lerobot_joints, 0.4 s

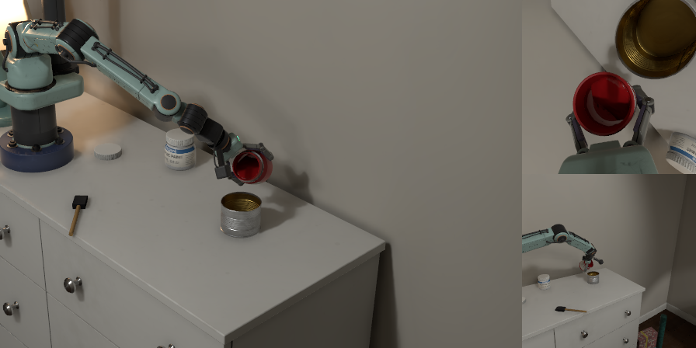R joints 14 69 37 67 -13 37 -143, 530 190 109, 17 69 -70, -43 -59 -68, 70. Camera 1645 -959 936, -61 64 -46, 71 70 3
{"j1.pos": 14.1, "j2.pos": 69.1, "j3.pos": 37.1, "j4.pos": 66.9, "j5.pos": -12.8, "j6.pos": 37.3, "j7.pos": -143.5, "grip.pos": 76}

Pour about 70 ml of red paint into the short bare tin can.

{"j1.pos": 18.4, "j2.pos": 78.7, "j3.pos": 43.9, "j4.pos": 59.0, "j5.pos": -19.3, "j6.pos": 45.2, "j7.pos": -139.8, "grip.pos": 65}
